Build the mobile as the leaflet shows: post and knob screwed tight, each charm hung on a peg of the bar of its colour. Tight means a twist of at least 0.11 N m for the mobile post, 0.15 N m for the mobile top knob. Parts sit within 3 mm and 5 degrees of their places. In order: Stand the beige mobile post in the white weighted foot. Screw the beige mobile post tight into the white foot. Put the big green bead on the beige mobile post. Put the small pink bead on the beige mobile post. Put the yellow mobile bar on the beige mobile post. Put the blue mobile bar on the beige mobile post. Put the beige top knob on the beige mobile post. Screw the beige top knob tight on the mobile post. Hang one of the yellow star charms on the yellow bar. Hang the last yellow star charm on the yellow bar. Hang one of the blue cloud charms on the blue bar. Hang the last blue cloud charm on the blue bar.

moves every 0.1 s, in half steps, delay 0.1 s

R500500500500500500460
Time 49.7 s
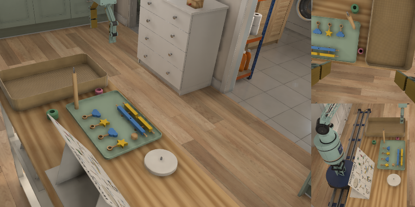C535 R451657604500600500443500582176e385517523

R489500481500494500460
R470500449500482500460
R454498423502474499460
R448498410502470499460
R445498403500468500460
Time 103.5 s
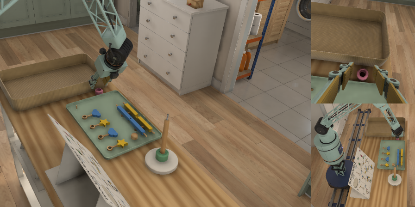C535 R448717592466581548582501557061e427547517

R500520500
R501538502
R501546502
R500538500
R502526499
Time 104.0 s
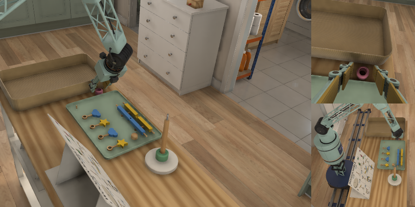C535 R448724592466581548582501557061e430552519

R501518502
R500510500
hold
hold
hold
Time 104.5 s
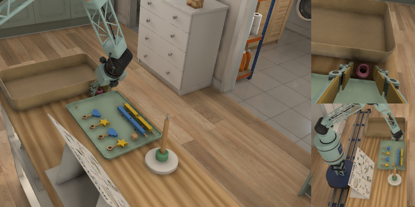C535 R448729592466581548582500557061e432556521

R500500500500500500469
hold
hold
hold
hold
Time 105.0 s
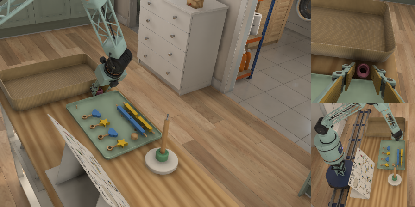C535 R448729592466581548582500557043e432556521

hold
hold
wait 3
R500474500
R501448497
R508440487
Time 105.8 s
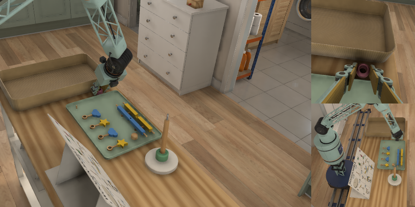C535 R448727593466581549582500557039e431554520

R515450476
R525454464501500502500
R533456450501504504500
R545452434499508504500
R555448420499512504500
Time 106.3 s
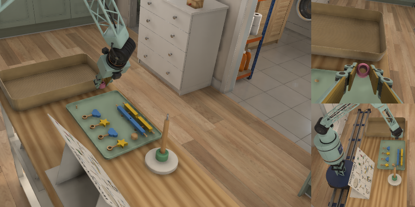C535 R453712584467581549583500555039e429543510

R558446412500512506500
R560450411500512506500
R561452413499514504500
R562450411499514503500
R562450411499512503500
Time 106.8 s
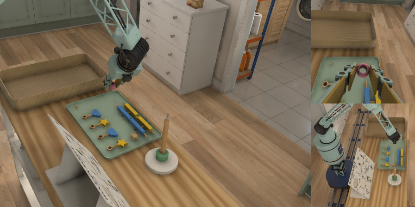C535 R469698561471579554590503544039e432534489

R562450411499512503500
R560452411500512500500
R560450411500512500500
R562450411500514500500
R562452411498514501500
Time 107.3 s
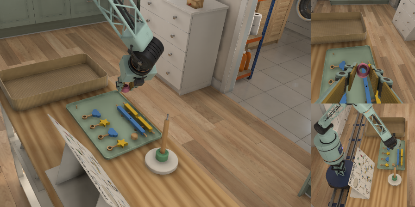C535 R486684536477578558595503532039e431527469

R562452411497512499500
R562454411499510496500
R562456411499510496500
R564456410499512498500
R563458408497512499500
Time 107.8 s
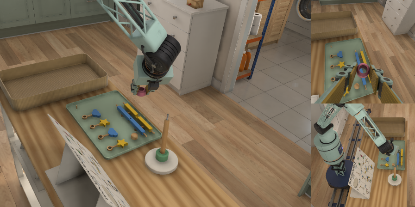C535 R504670511485579560598502521039e430523452

R563462408497512497500
R563466408497512497500
R563472413497510497500
R554484424499508496500
R541496441499506496500
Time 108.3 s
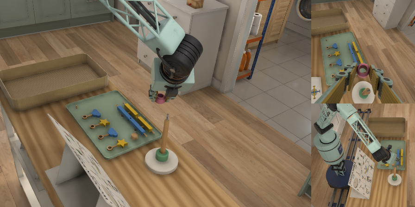C535 R521660485492580559599501511039e431524438

R524516466
R509530490
R503522501
R500506500
hold
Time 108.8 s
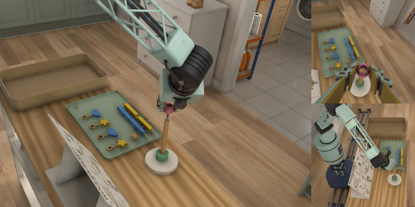C535 R527663477495580559600500508039e435528433

hold
R501516502
R501532502498500501500
R501546502
R500550500
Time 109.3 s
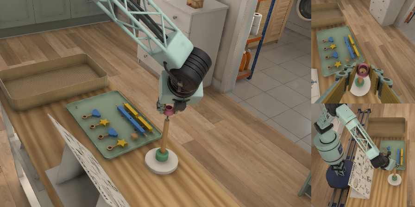C535 R527667477495581559600500508039e436529434

R501554497
R499560498
R500572500
R500586500
R500594500
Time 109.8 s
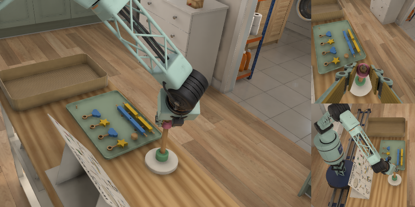C535 R527683477494581559600501509039e443537433

R498592501
R498584501
R500572500
R500554500
R500534500
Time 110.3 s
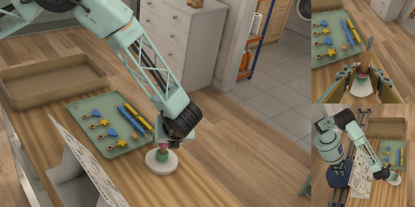C535 R527707477494581559600501509039e453551432

R499522498
R500520500
hold
R500502500
hold
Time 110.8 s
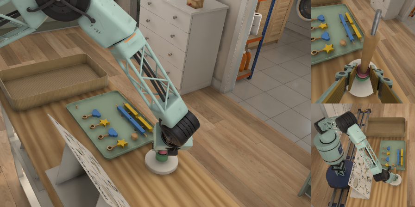C535 R527714477495581558600500508039e456555432

hold
R500500500500500500518
hold
hold
hold
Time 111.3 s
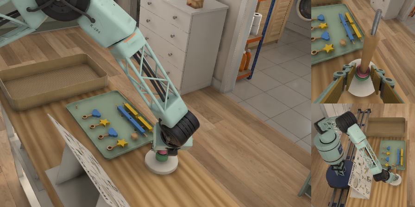C535 R527714477495581558600500508053e456555432

hold
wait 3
R502478470
R497456442500500500469
R461450444495498504500
R420464471490496508500
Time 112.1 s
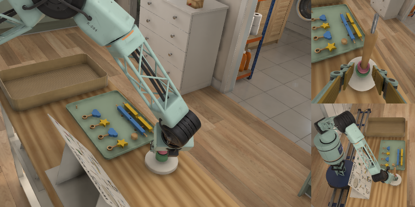C535 R527709470496581558600500508056e453551429

R395480503483492512500
R387492522477486514500
R392502548474482516500
R398500565473478514500
R414498583474474509500
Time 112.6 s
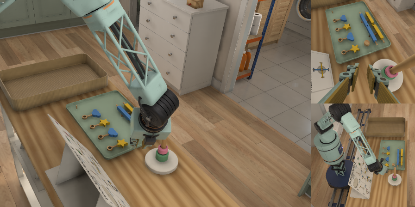C535 R501704472485588545598509515026e442535436

R432500598474470505500
R451502608477468500500
R469504612479468495500
R489506614482470489500
R510512615482474485500
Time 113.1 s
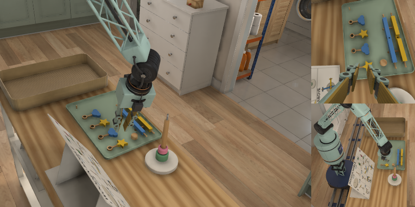C535 R484704498477595519592514537026e434529466

R532518610485476482500
R551522603488480479500
R562524593492484477500
R567528583495486479500
R559528566498490482500
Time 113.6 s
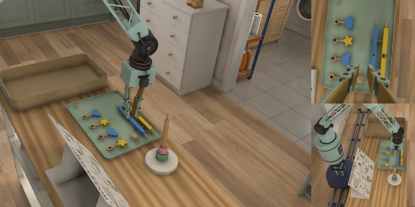C535 R494709527491600501583507555026e431536493

R545530550500496487500
R524534528
R510534511
R503524501
R501508497
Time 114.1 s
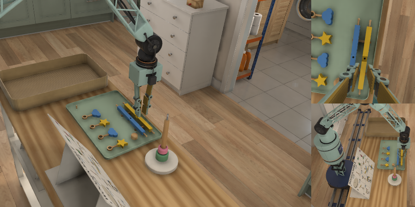C535 R504718539498600498581503558026e435546503

hold
hold
R499522498502500499500
R499542498501500497500
R499542498
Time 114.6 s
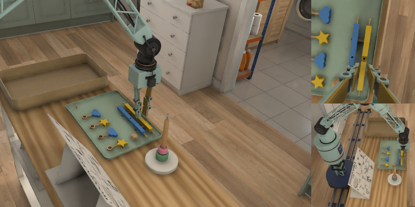C535 R504720539499600500581501558026e436547503

R497526499
R500514500
hold
R500506500
hold
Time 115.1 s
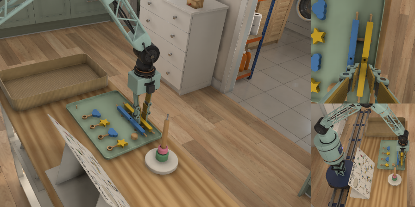C535 R504727538500600500581500558026e438550504

R499504498500500500484
hold
hold
hold
hold
hold
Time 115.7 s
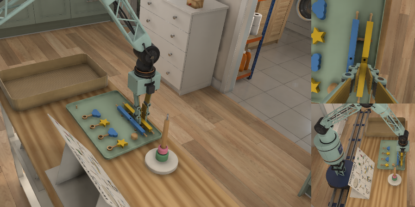C535 R504727538500600500581500558017e438551504

hold
hold
R501470497
R503440490
R506426475500502500500
R513434459501510502500
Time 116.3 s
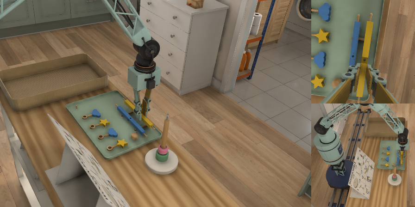C535 R504718536501600500581499558017e436546502

R518426443501526504500
R521414431501542502500
R520412425499550503500
R522412424497552503500
R524412424496552501500
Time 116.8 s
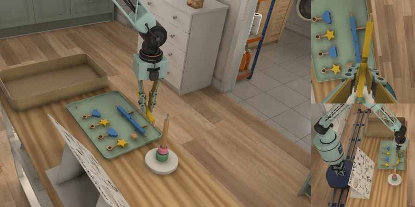C535 R509696519501600502596499527017e430532487

R524412422498550501500
R526414421498550501500
R525416419498552501500
R527420419498552501500
R527424414497552499500
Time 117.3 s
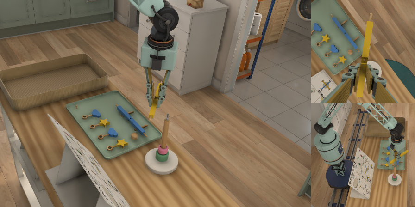C535 R516672498501600502598499478017e423520472

R528438410498552501500
R527458406499550503500
R528486416497540503500
R521510433497528503500
R513530464496514501500
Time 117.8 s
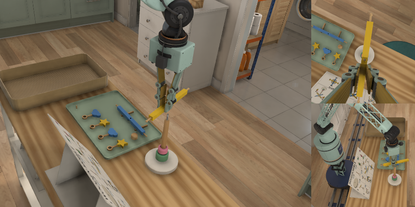C535 R524660474500600502579501438017e422516458

R504534486
R500524500
hold
hold
hold
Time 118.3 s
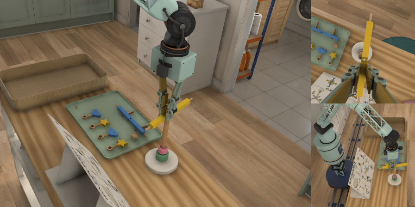C535 R524666471500600500576500435017e425519457

hold
R499500503
R496500506
R494500508
R494500508
R494500506
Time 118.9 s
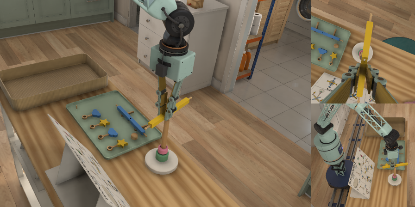C535 R524666472500600500576500435017e425519457

R494502506
R495504504501500502500
R498506501
R500508500
R500508500
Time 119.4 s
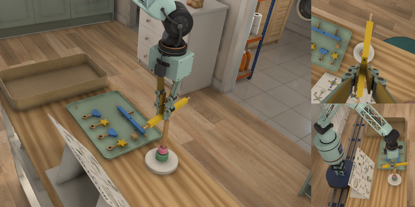C535 R523667473499600500576501435017e425519458

R500510500
R500510500
R500512500
R500510500
R500510500
